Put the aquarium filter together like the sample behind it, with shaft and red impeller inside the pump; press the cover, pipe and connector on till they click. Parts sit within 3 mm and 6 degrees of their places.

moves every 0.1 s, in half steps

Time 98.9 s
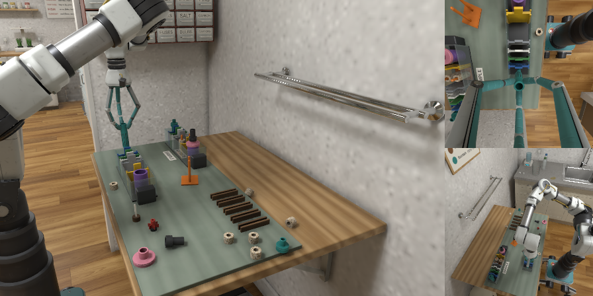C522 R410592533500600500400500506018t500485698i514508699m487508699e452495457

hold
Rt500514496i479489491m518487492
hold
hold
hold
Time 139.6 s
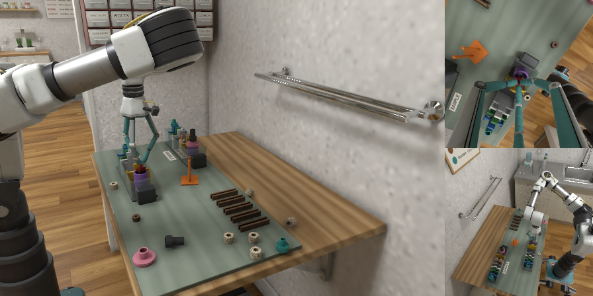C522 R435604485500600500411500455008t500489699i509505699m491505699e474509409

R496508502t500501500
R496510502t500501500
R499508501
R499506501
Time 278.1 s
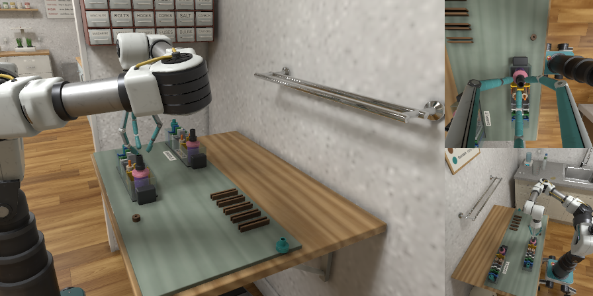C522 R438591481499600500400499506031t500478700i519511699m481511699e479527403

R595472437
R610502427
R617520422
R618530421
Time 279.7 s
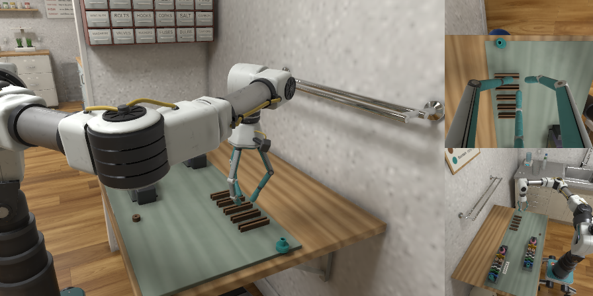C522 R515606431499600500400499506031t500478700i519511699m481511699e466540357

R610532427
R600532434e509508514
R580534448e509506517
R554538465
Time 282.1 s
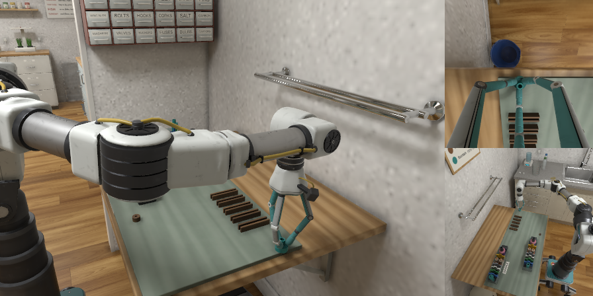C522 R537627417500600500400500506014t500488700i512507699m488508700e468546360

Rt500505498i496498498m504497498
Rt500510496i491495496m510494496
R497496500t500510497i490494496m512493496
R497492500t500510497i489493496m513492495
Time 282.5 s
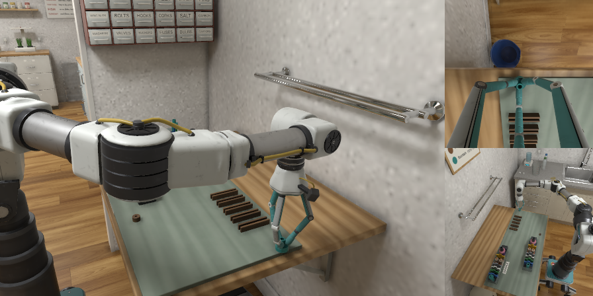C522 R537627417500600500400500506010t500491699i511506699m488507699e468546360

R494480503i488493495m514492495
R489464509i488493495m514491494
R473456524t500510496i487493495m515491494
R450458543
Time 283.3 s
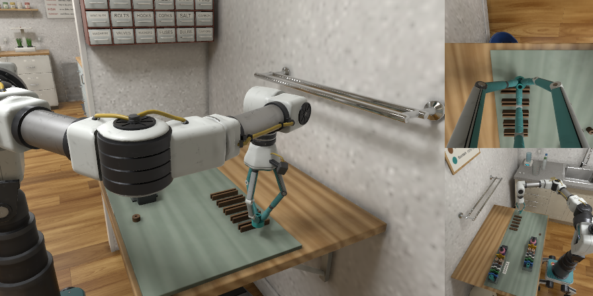C522 R521617432500600500400500506010t500492698i510506698m489507699e468544360

R389476599e512490522
R389476599i485492494m518489493
R389476599i484492494m518489492
R389476599t500512496m519489492
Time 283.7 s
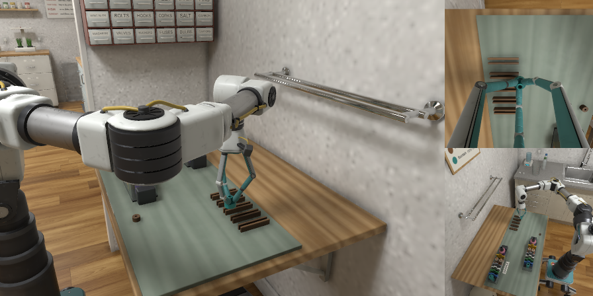C522 R503614448501600500400501506010t500492698i510506698m489507699e470542364

R391478599i484492493
R390476597i483492493
R391476599m520488491e526490567
R390476600
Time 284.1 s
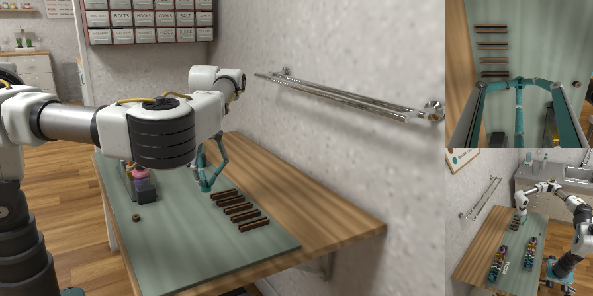C522 R486611464500600500400500506009t500492698i510506698m489507699e475541375

R389476599
R389476599
R390476597
R390476597
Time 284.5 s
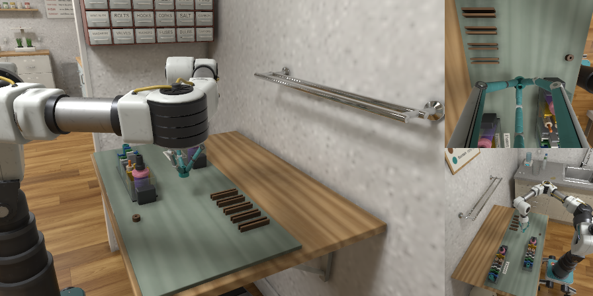C522 R468607480500600500400500506009t500492698i510506698m489507699e479539391

R391476599
R390478600e506484619
R390478600
R389478599m520489491
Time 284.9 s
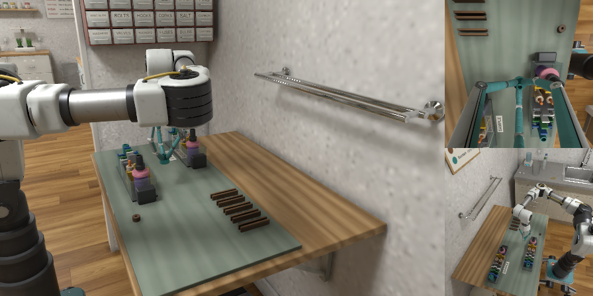C522 R451604496500600500400500506009t500492698i510506698m489507699e480537411

R390476597
R390476597
R391476599
R390478600
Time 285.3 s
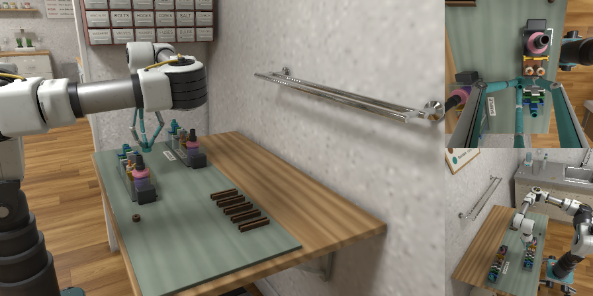C522 R433600512500600499400500506009t500492698i510506698m489507699e477534433

R390478597
R393478594
R402480587
R414486576
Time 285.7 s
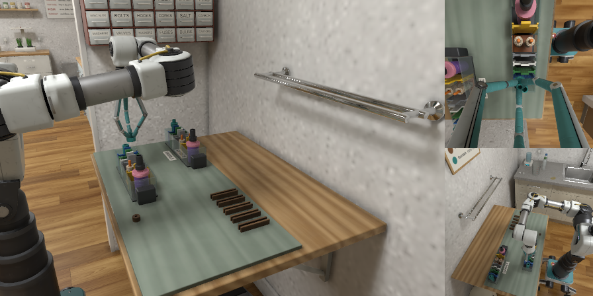C522 R417597528500600499400500506009t500492698i510506698m489507699e468531453

R432498560
R454514539
R473522521
R488522511i483493493m521490491
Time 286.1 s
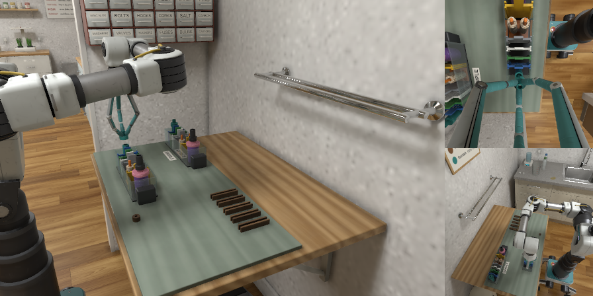C522 R410599534500600500400500506009t500492698i510506698m489507699e462531463

R494514503
hold
hold
hold
hold
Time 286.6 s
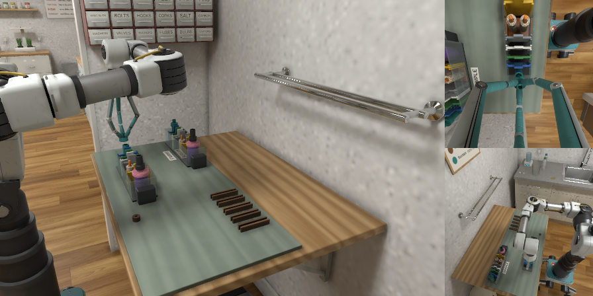C522 R409600534500600500400500506009t500492698i510507698m489508699e462532463

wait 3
R500500497
R503504494
R507510490
R509516487i482494493m521489491
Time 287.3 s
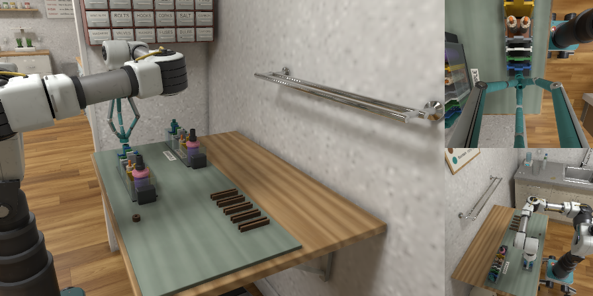C522 R410601533500600500400500506009t500492698i510507698m489508699e463533462

R508522488
R504524493
R500520497
R499514501
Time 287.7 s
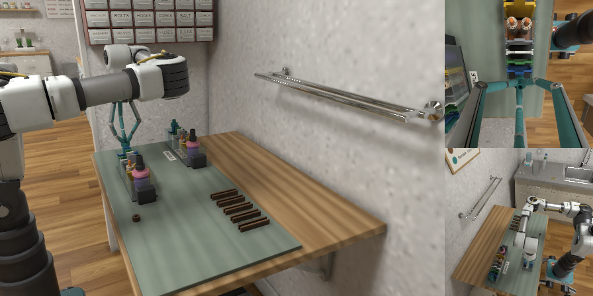C522 R411604532500600500400500506009t500492698i510507698m489508699e464535460

R499510501500500500500
hold
hold
R497508500
R497512500
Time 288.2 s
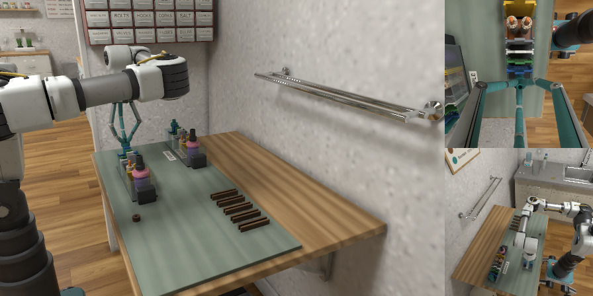C522 R411605532499600501400499506009t500492698i509507698m489508699e464535460

R497516500
R497522500
R497528500
R497530500t500513495i484489493m518488493
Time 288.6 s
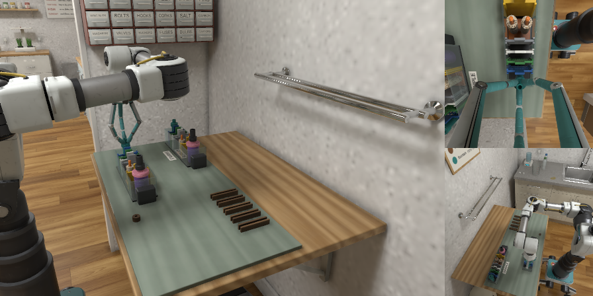C522 R411606532499600501400499506009t500492698i509507698m489508698e464536460

R497532500
R497526500
hold
hold
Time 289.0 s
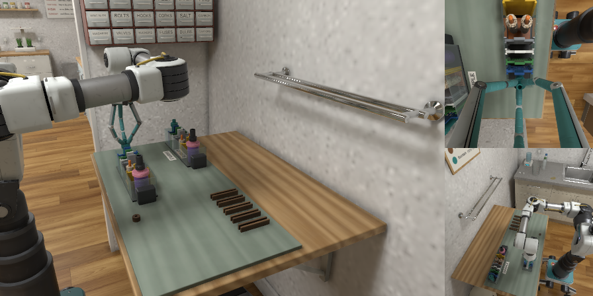C522 R411606532499600501400499506009t500492698i509507698m489507698e464536460

R500512500t500507498i492495497m509494497
R500500500t500500501i500500501m500500501
R499496501t500499500i501500500m499500500
R497494500t500498500i501501500m499501500
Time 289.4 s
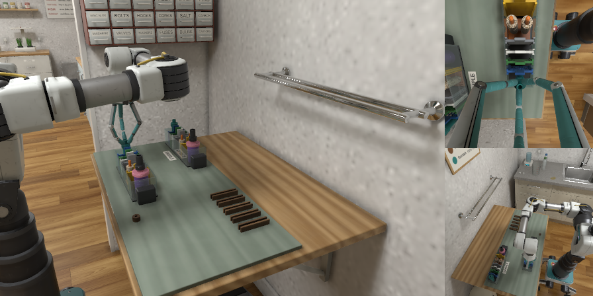C522 R411606532499600500400499506013t500490698i511507698m487508699e464536460

Rt500498500i501501500m499501500
Rt500497500i502501500m498501500
Rt500493500i505502500m495502500
Rt500492501i505502501m496502501
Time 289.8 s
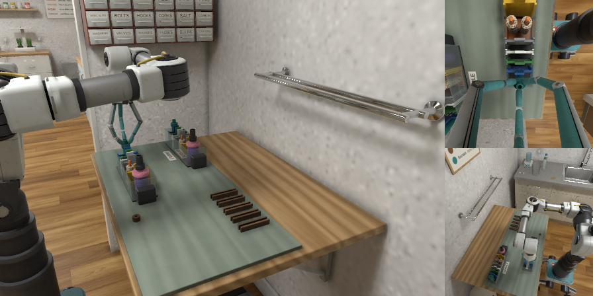C522 R411606532499600500400499506022t500485698i515509698m483510699e464536460

Rt500494501m498501501
Rt500497501
R499496501i501500500
R499492501t500499500i501500500
R499478499
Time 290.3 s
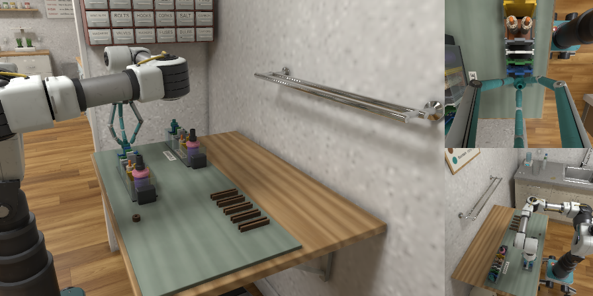C522 R411605532499600500400499506027t500480699i517510699m483510699e464535460

R498460496
R505444480t500494500i505503500m495503500
R516434455t500489500i510506500m490506500
R529430426t500484500i514508500m486508500
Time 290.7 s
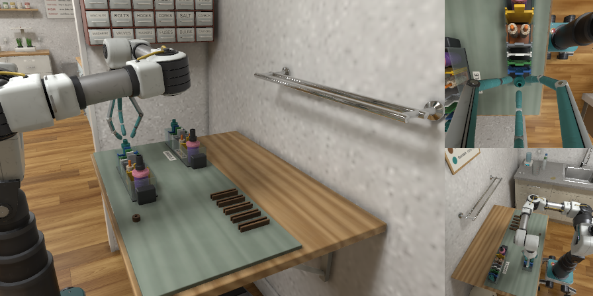C522 R412598529499600500400499506038t500474699i522513699m478513700e465531458

R541428402t500483500i515509500m485509500
R544428386t500483500i515509500m485509500
R547430380t500483500i515509500m485509500
R544434383t500486500i513507500m487507500
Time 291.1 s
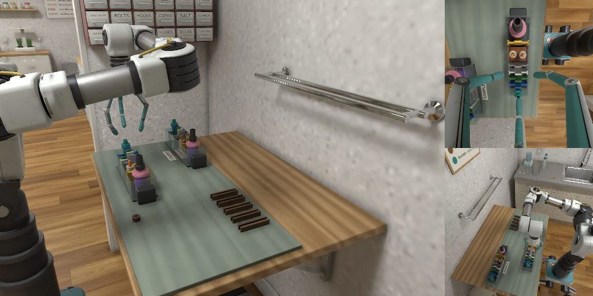C522 R420586512500600501400499506083t500452699i541524699m459524700e473526441

R542438392t500492500
R535446408e518472403
R528456428e509462416
R519468450e501460436
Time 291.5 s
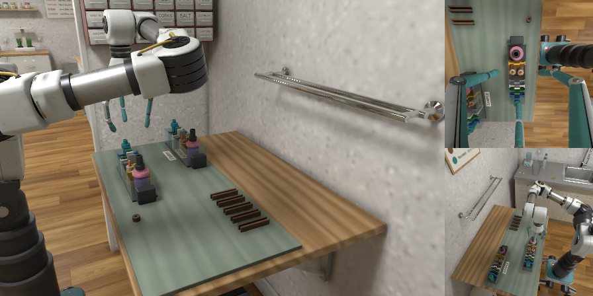C522 R426577496499600501400499506099t500444699i549528699m451528700e477522425

R510480471499500499500e501472455
R503490484
hold
hold
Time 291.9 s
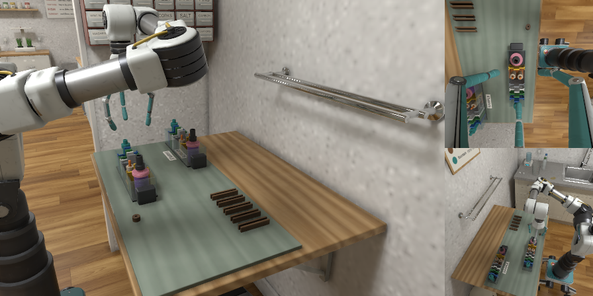C522 R428575492500600501400500506099t500444699i549528699m451528700e476518419

hold
hold
hold
hold
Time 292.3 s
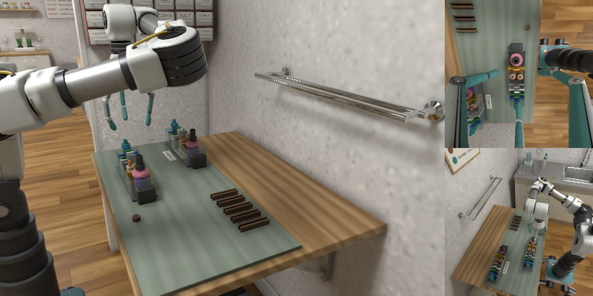C522 R428575492500600500400500506099t500444699i549528699m451528700e476518419

hold
hold
hold
hold
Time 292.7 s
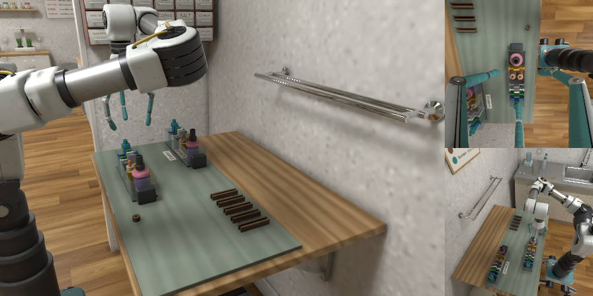C522 R428575492500600500400500506099t500444699i549528699m451528700e476517419

done
